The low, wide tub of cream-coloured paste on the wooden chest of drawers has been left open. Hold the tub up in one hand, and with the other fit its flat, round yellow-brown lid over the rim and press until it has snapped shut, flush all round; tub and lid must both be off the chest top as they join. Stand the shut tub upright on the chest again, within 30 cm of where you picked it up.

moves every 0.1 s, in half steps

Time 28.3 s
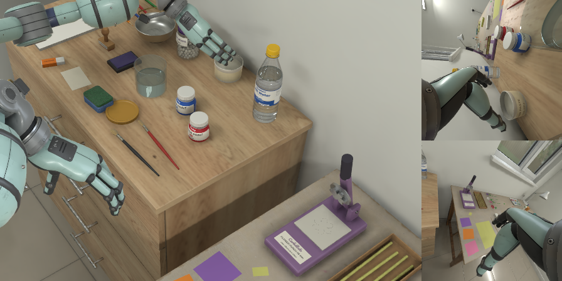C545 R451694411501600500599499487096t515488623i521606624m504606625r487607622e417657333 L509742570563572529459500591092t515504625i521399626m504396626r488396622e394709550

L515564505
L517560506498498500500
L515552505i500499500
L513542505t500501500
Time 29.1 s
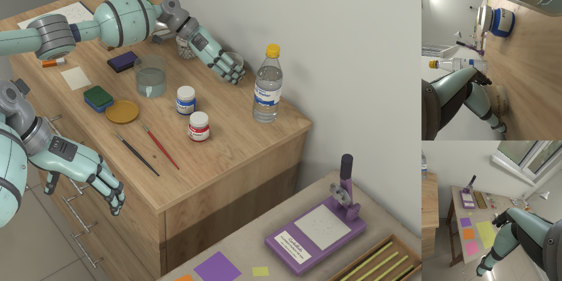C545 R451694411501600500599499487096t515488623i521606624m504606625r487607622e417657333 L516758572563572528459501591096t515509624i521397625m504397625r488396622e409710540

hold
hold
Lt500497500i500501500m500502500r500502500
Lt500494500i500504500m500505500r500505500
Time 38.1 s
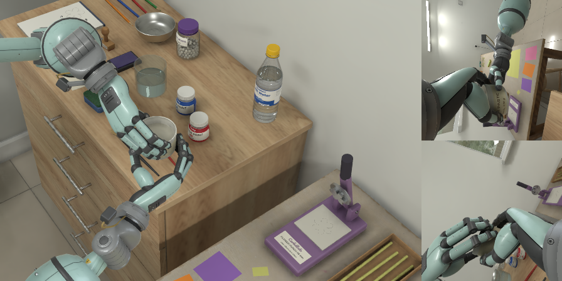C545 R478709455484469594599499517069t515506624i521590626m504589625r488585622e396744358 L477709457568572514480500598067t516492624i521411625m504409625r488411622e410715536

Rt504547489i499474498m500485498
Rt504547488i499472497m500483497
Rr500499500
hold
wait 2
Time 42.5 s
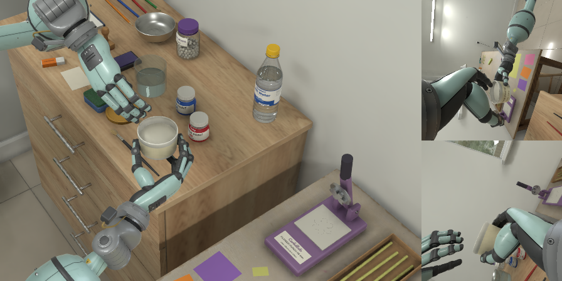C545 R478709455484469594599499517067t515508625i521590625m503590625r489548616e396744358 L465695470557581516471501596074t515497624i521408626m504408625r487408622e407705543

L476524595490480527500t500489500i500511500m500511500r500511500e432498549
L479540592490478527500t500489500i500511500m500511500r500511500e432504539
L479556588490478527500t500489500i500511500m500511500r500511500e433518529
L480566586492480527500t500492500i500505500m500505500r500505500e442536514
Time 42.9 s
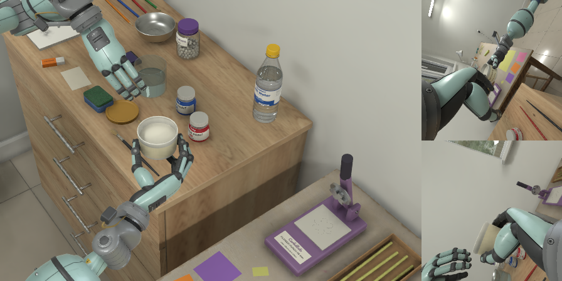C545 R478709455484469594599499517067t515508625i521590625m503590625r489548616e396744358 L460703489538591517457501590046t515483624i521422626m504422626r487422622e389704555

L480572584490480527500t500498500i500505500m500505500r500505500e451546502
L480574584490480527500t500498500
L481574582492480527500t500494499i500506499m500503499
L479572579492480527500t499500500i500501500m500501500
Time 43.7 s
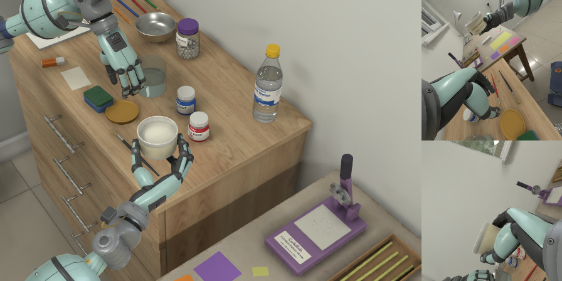C545 R478709455484469594599499517067t515508625i521590625m503590625r489548616e396744358 L452734523499600509434492575036t515479624i521428626m504427625r487427622e367722553

L489574532498492512500
L492566517499496506500
L495548505
L494532501
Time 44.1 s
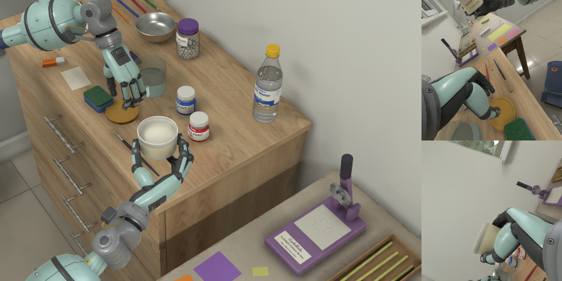C545 R478709455484469594599499517067t515508625i521590625m503590625r489548616e396744358 L450748527492599507432489572037t515479624i521428626m504427625r487427622e363727550

L496512499
hold
L496498499
hold
hold
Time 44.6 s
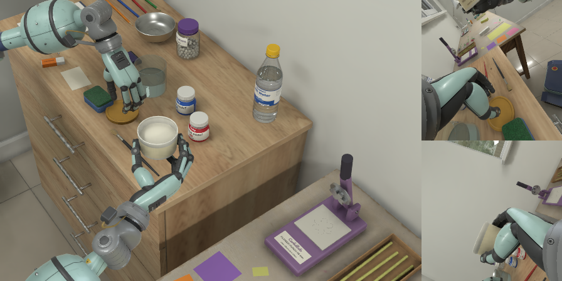C545 R478709455484469594599499517067t515508625i521590625m503590625r489548616e396744358 L450750527493599508432489572037t515479624i521428626m504427625r487427622e362727550

hold
L496500501
L493502505
L489504506
L489506506
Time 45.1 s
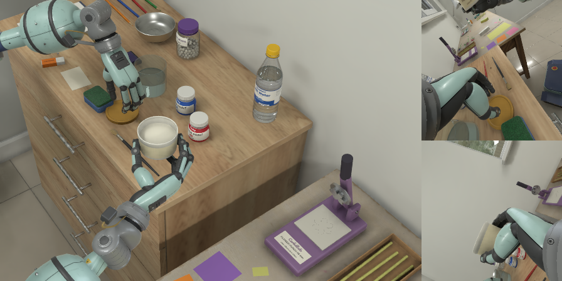C545 R479709455484469594599499517067t515508625i521590625m503590625r489548616e396744358 L449751528493599508432489572037t515479624i521428626m504427625r487427622e361728550

L489506506
L489506506
L489506504
L491508504500502498500
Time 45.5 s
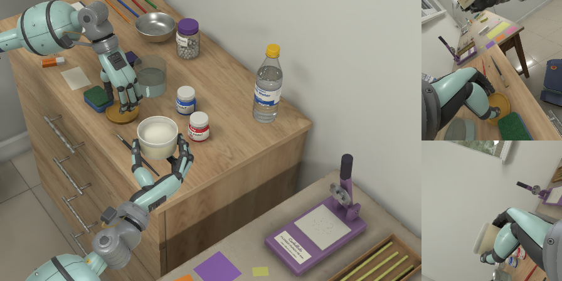C545 R478709455484469594599499517067t515508625i521590625m503590625r489548616e396744358 L448752529493599508432489572037t515479624i521428626m504427625r487427622e359729549

L493508503
L496508501
L496510499
L496510499
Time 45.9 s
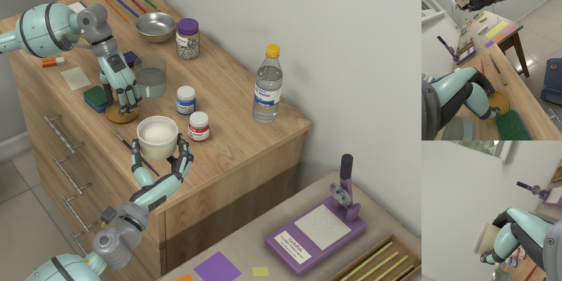C545 R478709455484469594599499517067t515508625i521590625m503590625r489548616e396744358 L447754530493599508432490573037t515479624i521428626m504427625r487427622e358729549

L496510499
L498510500
L498510502
L496508501
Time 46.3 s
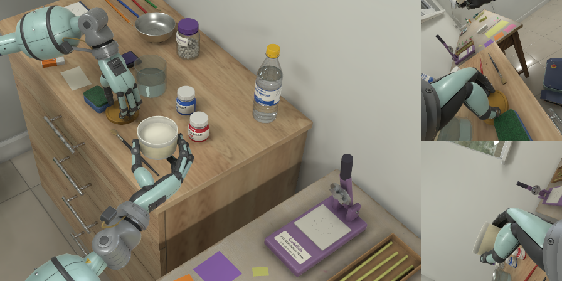C545 R478709455484469594599499517067t515508625i521590625m503590625r489548616e396744358 L448757530493599508432490573037t515479624i521428626m504427625r487427622e358730548

L496508499
L496510499
L496498501
hold
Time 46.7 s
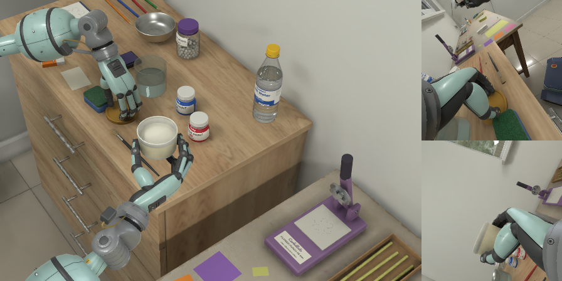C545 R478709455484469594599499517067t515508625i521590625m503590625r489548616e396744358 L447758530494599508432490573036t515479624i521428626m504428625r487427622e357731548

R496498501
hold
hold
hold
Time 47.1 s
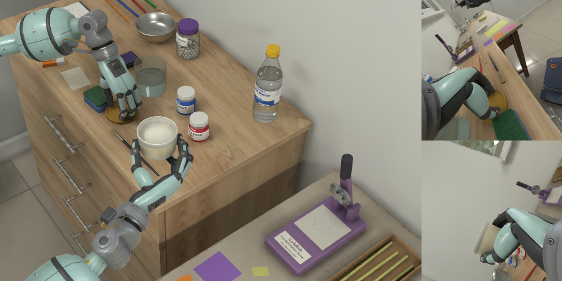C545 R478709455484469594599499517067t515508625i521590625m503590625r489548616e396744358 L447758530493599508432490573036t515479624i521428626m504428625r487427622e357730548

hold
L496504501t500504501i500496500m500496500r500496500
L495508503t500508501i500492500m500492500r500493500
L493508503t500509500i500488500m500491500r500492500
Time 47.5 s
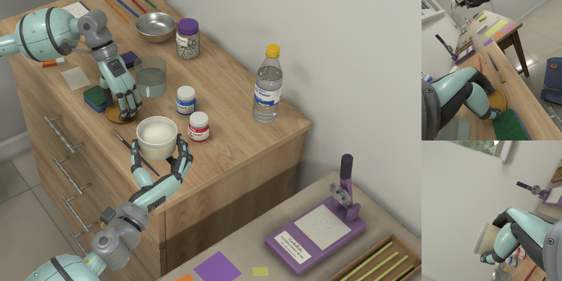C545 R478709455484469594599499517067t515508625i521590625m503590625r489548616e396744358 L447758530494600508432490573043t515483625i521426625m504423625r487422622e357731548

L493508505t500508500i500487500m500492500
L493508505t500507500i500488500m500493500
L493508505t500505500i500490500
L493508505i500491500
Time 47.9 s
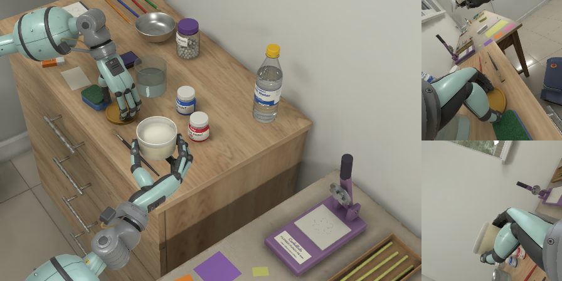C545 R478709455484469594599499517067t515508625i521590625m503590625r489548616e396744358 L446758531494600507432491573056t515488625i521419625m504417625r487418622e356731548

Li500491500
L495508503
Li500493500
Lt501500500m500501501
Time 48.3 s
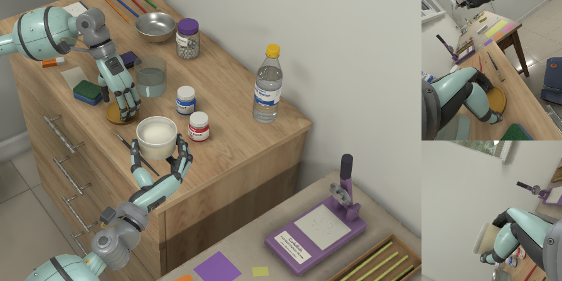C545 R478709455484469594599499517067t515508625i521590625m503590625r489548616e396744358 L446758531494600507432491573061t515491624i521414625m504415625r487418622e356731548

Lt500498500i500497501
Li500498501m500502501
Li500499501m500503501
L496506499t500503500i500495500m500499500r500495500
L497496497t500507500i500490499m500494500r500492500
L499484496t500510500i500486499m500489500r500489500
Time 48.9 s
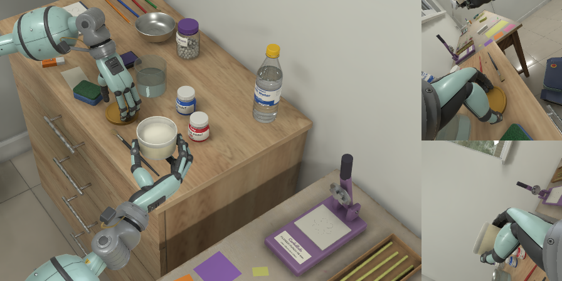C545 R478709455484469594599499517067t515508625i521590625m503590625r489548616e396744358 L446758531494600507432491573065t515492625i521411626m504414626r487414622e356731548

L501474496498508500500t500511500i500487499m500488500r500489500
L500474498496514499500t500511500i500493500m500490500r500489500
L502484500495520497500t500511499i500496500m500491499r500490500
L502496502495526497500t500510498i500495499m500491499r500491500
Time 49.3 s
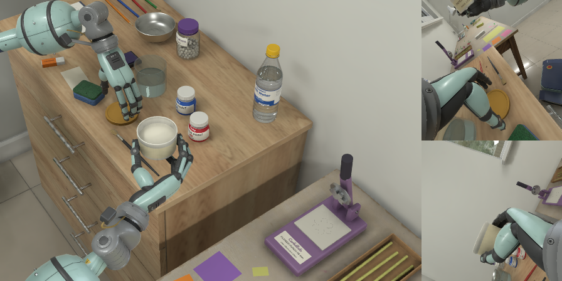C545 R478709455484469594599499517067t515508625i521590625m503590625r489548616e396744358 L447753531495600506439493579093t515506624i521398625m504400626r487399622e359729549

L502500502495528497500m500494500r500494500
L502500502493526496500
L500500502493526496500
L500500502493528496500
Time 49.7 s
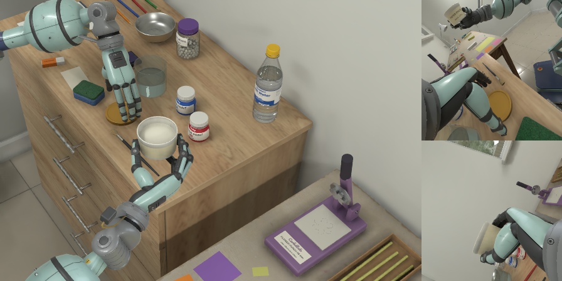C545 R478709455484469594599499517067t515508625i521590625m503590625r489548616e396744358 L448754531498600502456498590096t515512623i521394624m504394626r487393622e362727550

L500502502495526497500
L500506502495522497500
L500520502496516499500
L498532500498508500500
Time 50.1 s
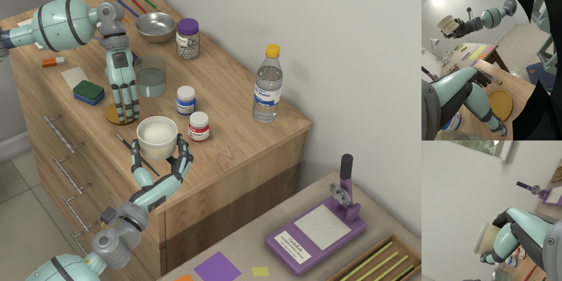C545 R478709455484469594599499517067t515508625i521590625m503590625r489548616e396744358 L449756532500600498471502596096t515513623i521394624m504394626r487393622e366726550

L496534499
L494528499
L496520499
L496512499
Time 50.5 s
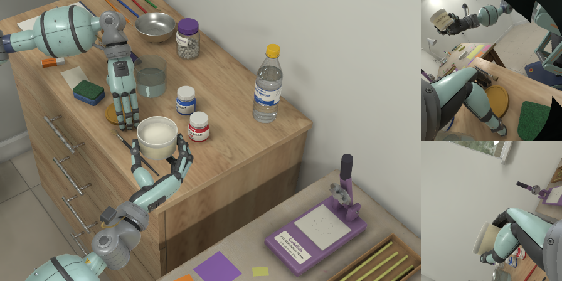C545 R478709455484469594599499517067t515508625i521590625m503590625r489548616e396744358 L449762531500600498472502596096t515513623i521394624m504394625r487393622e365728549

hold
Lt501499501
Lm500499500
hold
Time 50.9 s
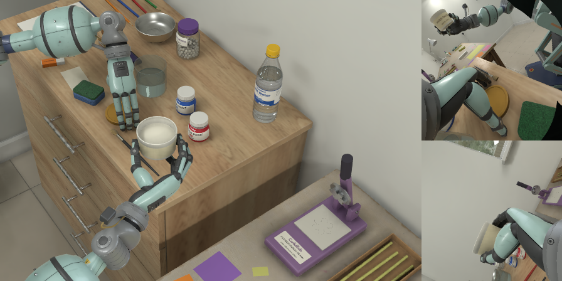C545 R478709455484469594599499517067t515508625i521590625m503590625r489548616e396744358 L449762531500600498472502596096t515513623i521394624m504394625r487393622e365728549

Lt500497501i500507502m500502500r500501500
R498496502 Lt500494501i500510501m500505500r500505500
L496506501m500506500
Lt500494502i500505500
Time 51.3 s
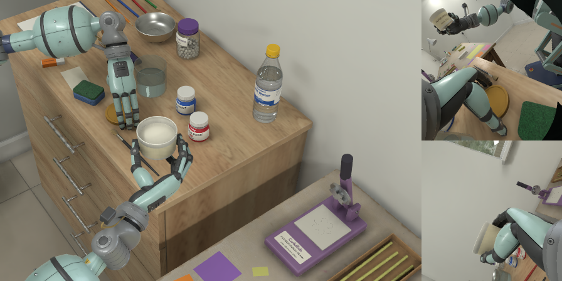C545 R478709455484469594599499517067t515508625i521590625m503590625r489548616e396744358 L449762531500600498472502596096t515513623i521403625m504395624r487398622e365728549

Lt500491502i500505500m500507501r500504500
Lt500489502i500506500m500507501
Lt500491501i500506500r500504500
Lt500491501i500506500m500506500r500504500
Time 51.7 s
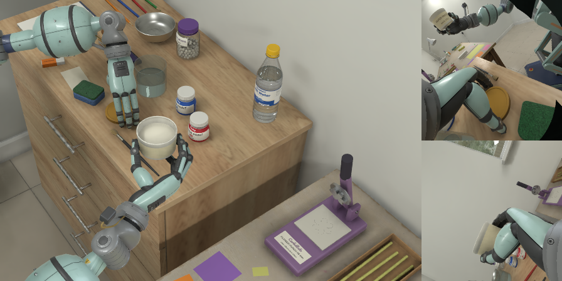C545 R478709455484469594599499517067t515508625i521590625m503590625r489548616e396744358 L449762532500600498472502596090t515509623i521409625m504400625r487402622e365727549

Lt500490501i500506500m500506500
Lt500495501i500502500m500506500r500504500
Lm500506500r500504500
Lm500506501r500504500
Lm500506501r500504500
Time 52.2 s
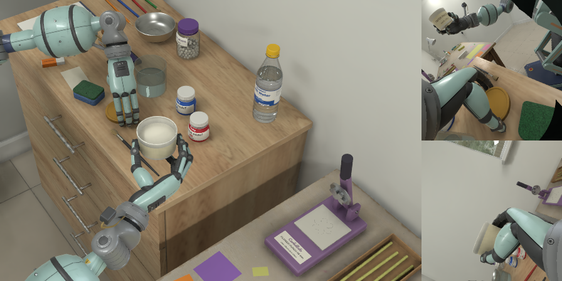C545 R478709455484469594599499517067t515508625i521590625m503590625r489548616e396744358 L449761531500600499472501596085t515508623i521411625m504406625r487409622e365727550

Lr500504500
Lm500505500r500504500
Lr500504500
Lm500505500r500504500
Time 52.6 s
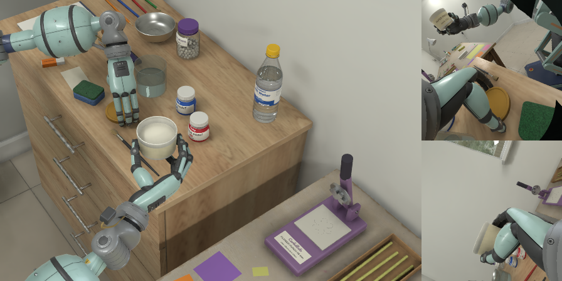C545 R478709455484469594599499517067t515508625i521590625m503590625r489548616e396744358 L449761531500600498472502596084t515508623i521411625m504409625r487414622e365727549

Lm500505500r500504500
Lr500505500
Lr500505500
Lm500505500r500500499
hold
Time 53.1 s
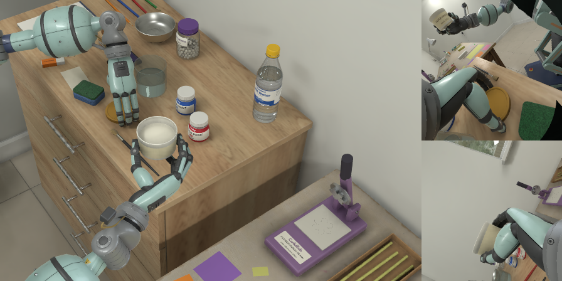C545 R478709455484469594599499517067t515508625i521590625m503590625r489548616e396744358 L449762531500600498472502596083t515508623i521411625m504411625r487417622e365727549

Li500502500m500500501
Lt500488502i500505500m500502500r500501500
Lt501481502i500509500m500504500r500502500
Lt501476502i500511500m500506500r500503500
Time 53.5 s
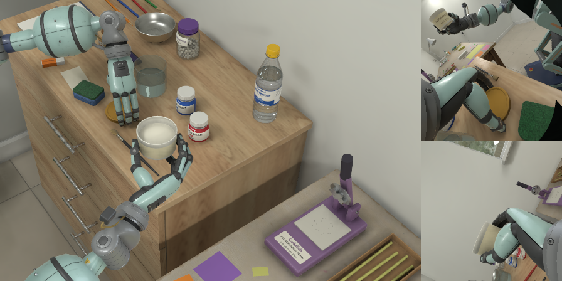C545 R478709455484469594599499517067t515508625i521590625m503590625r489548616e396744358 L449761532500600499472501596081t515507623i521413625m504411625r487417621e365727549

hold
Li499511500m500506500
L496506499
L497496497
L497480495
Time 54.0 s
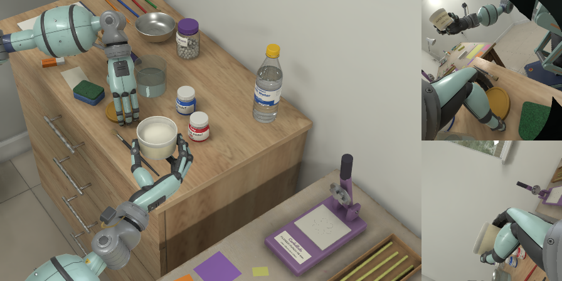C545 R478709455484469594599499517067t515508625i521590625m503590625r489548616e396744358 L449761531499600498472501596079t515506624i521413625m504411625r487417621e365727550

L497450493
L498422489
L499404484
L503396478498502500500
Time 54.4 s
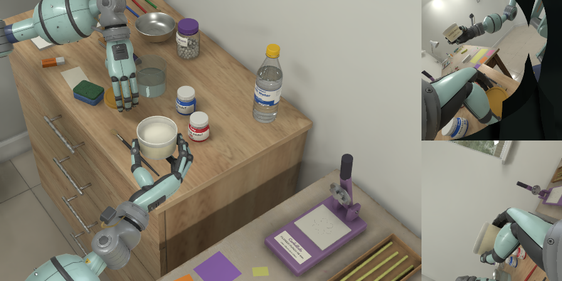C545 R478709455484469594599499517067t515508625i521590625m503590625r489548616e396744358 L450744529500600498472502596079t515506624i521413625m504411625r487417621e368723552

L507398467
L511404455498502500500
L514408444500504500500
L518412436498504500500
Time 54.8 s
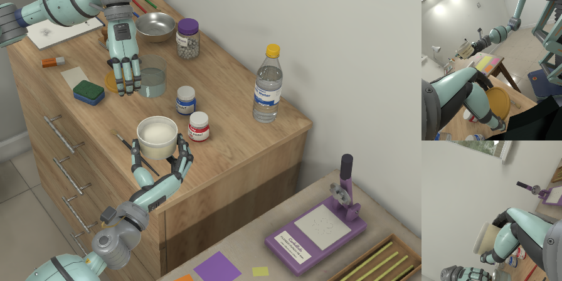C545 R478709455484469594599499517067t515508625i521590625m503590625r489548616e396744358 L454724518500600498475502597079t515506624i521413625m504411625r487417621e377714555

L520414435498504500500
L520414435498504500500t499478502i499512500m500507500r501503500e586462481
L520414435498504500500e597474465
L521414431498504498500e604478454
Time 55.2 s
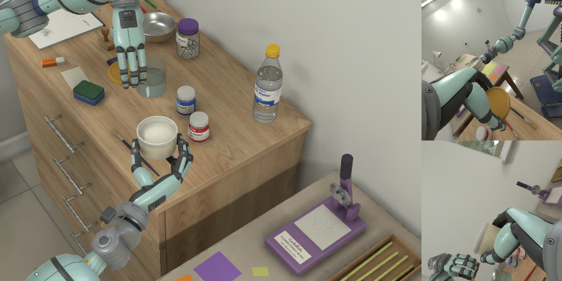C545 R478709455484469594599499517067t515508625i521590625m503590625r489548616e396744358 L460706504499600497477503597079t515506624i521412625m504411625r487417621e391705553

L523414429498506498500e595464457
L523420429e586450459
L524434427497504497500e585464448
L524456423497504497500e583488436
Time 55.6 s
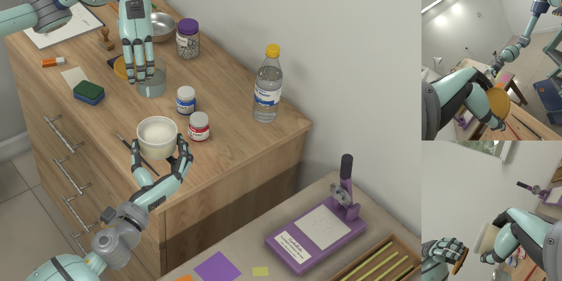C545 R478709455484469594599499517067t515508625i521590625m503590625r489548616e396744358 L466691489500600496481503598079t515506624i521413625m504411625r487417621e407696547

L527478420498504500500e578498431
L530494416498504500500
L530502416
L528504418498504498500
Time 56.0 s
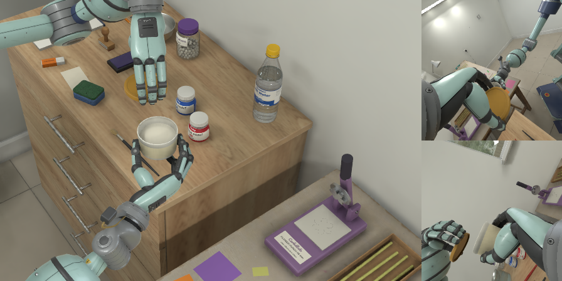C545 R478709455484469594599499517067t515508625i521590625m503590625r489548616e396744358 L473690471499600496483504598079t515506624i521413625m504411625r487417621e420695535

L524506423
L520506433
L514502452498502500500
L508500471
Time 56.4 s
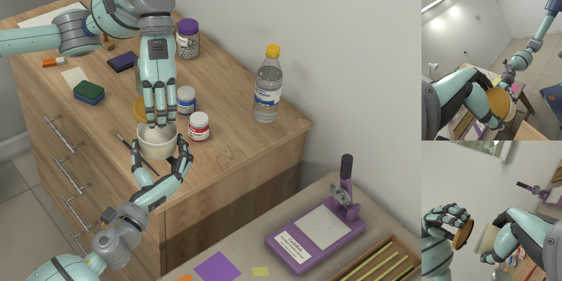C545 R478709455484469594599499517067t515508625i521590625m503590625r489548616e396744358 L478692458500600495485504599079t515506624i521413625m504411625r487417621e427696525

L502500488
hold
L496498499
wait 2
L496498501
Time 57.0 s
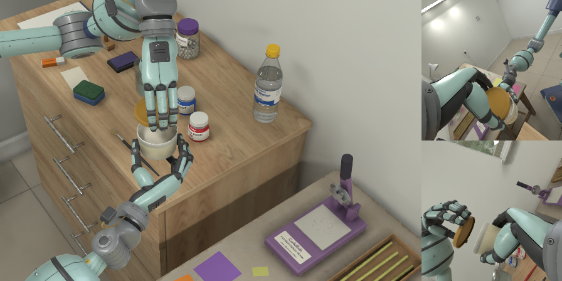C545 R478709455484469594599499517067t515508625i521590625m503590625r489548616e396744358 L478692457500600495485505599079t515506624i521413625m504411625r487417621e428696523

hold
hold
hold
L496498501
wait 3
L497504497504500499500
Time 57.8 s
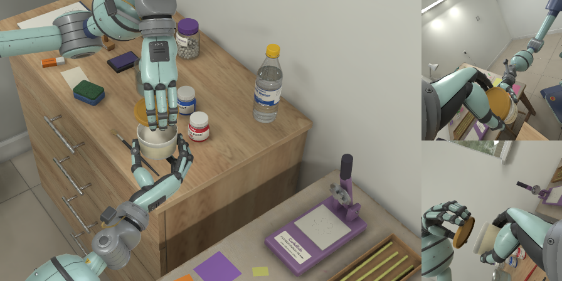C545 R478709455484469594599499517067t515508625i521590625m503590625r489548616e396744358 L478692458500600495485505599079t515506624i521413625m504411625r487417621e428696524

L497512493506500499500
L499522487510500500500
L499530485514500503500
L499526487512500502500
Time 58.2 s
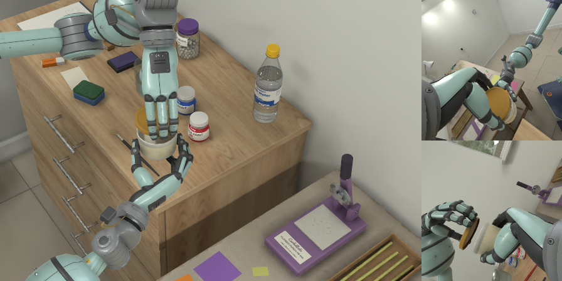C545 R478709455484469594599499517067t515508625i521590625m503590625r489548616e396744358 L478696456499600502485497599079t515506624i521413625m504411625r487417621e429696522

L498518491508500500500
L497516495504500499500
L496514499
L495508503
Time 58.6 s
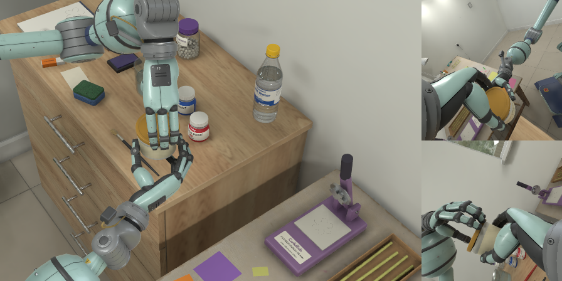C545 R478709455484469594599499517067t515508625i521590625m503590625r489548616e396744358 L478701455499600507485493599079t515506624i521413625m504411625r487417621e429697521

L494504507
L494502507496500499500
L497504505490500498500
L497504505488500498500
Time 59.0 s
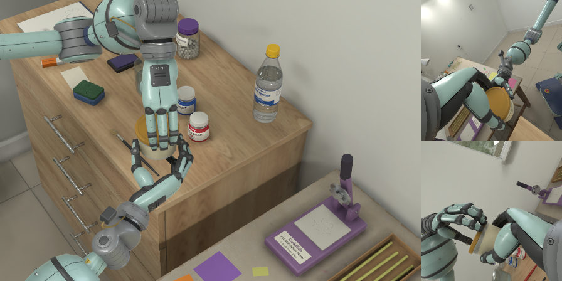C545 R478709455484469594599499517067t515508625i521590625m503590625r489548616e396744358 L478702455500600503485497599079t515506624i521412625m504411625r487417621e428699523

L497506503488500499500
hold
hold
L496502499
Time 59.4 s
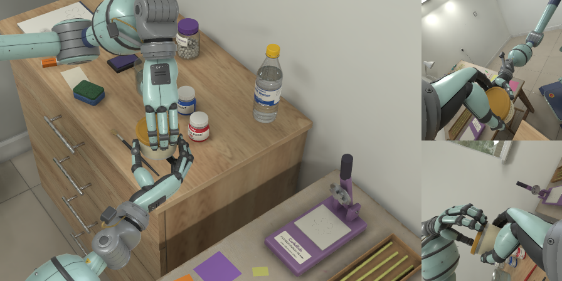C545 R478710455484469594599499517067t515509625i520590625m503590625r489548616e396744358 L478702456500600498485502599079t515506624i521412625m504411625r487417621e426701524

hold
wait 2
L498500502t500489501i500506500m501504499r500501500
L497500503t500499500i500501500m500501500r500501500
L495500505t500501500i500499500m500499500r500499500
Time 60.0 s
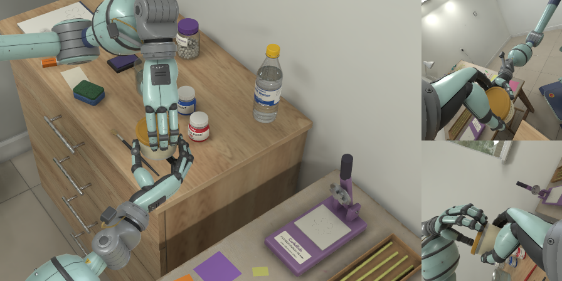C545 R478709455484469594599499517067t514509625i520590625m503590625r489548616e396744358 L478703456500600498486502599081t515506624i521412625m504411625r487417621e426701524

L494496509
L496488509t499501500i499500500m500499500r500499500
L496478509500500498500i499500500r500499500
L498476508t500504499i500496500m500496500r500495500
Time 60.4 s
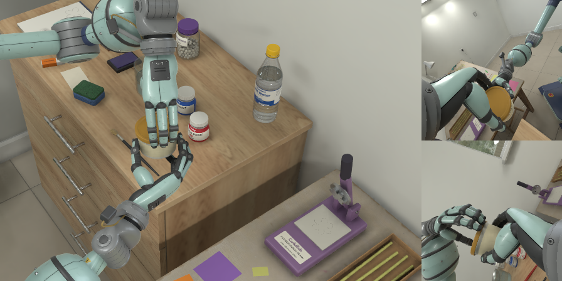C545 R478709455484469594599499517067t514509625i520590625m503590625r489548616e396744358 L478701457500600498486502599085t515508623i521409625m504408625r487415621e426700524

L498478508498498498500t500505499i500492500m500489500r500489500
L497486505t500503500i500490500r500487500
Lt500500501m500494500r501489500
Lt500497501i500498500m500499500
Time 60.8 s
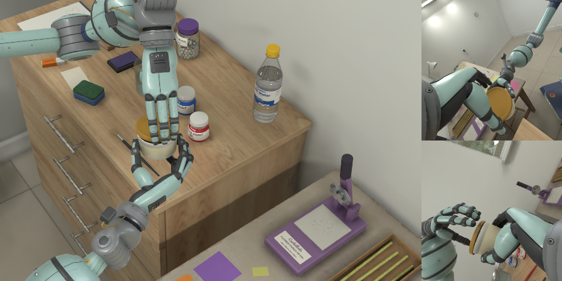C545 R478709455484469594599499517067t514509625i521590625m503590625r489548616e396744358 L478698458501600497485503599096t515512623i521398625m504398625r487401622e426699525

Lt500496501m500501500r500497500
hold
hold
L496504499
L498510500
